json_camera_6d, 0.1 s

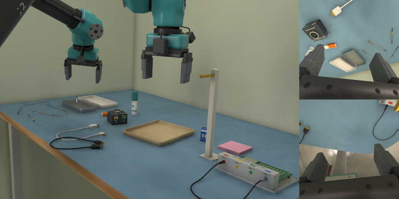R 41 -60 867, -4 97 22, 88 13 -45, 94. L -231 -80 1202, -8 90 42, -99 -11 5, 94. Camera 1173, 4 -97 -22
{"right": {"position": [0.041, -0.060, 0.867], "rotation": [0.469, -0.177, 0.865, 0.883, 0.135, -0.451], "gripper": 0.094}, "left": {"position": [-0.231, -0.080, 1.202], "rotation": [-0.091, 0.416, -0.905, -0.993, -0.112, 0.049], "gripper": 0.094}}

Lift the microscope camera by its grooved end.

{"right": {"position": [0.041, -0.060, 0.867], "rotation": [0.469, -0.177, 0.865, 0.883, 0.135, -0.450], "gripper": 0.094}, "left": {"position": [-0.197, -0.052, 1.216], "rotation": [0.034, 0.492, -0.870, -0.994, -0.075, -0.082], "gripper": 0.094}}
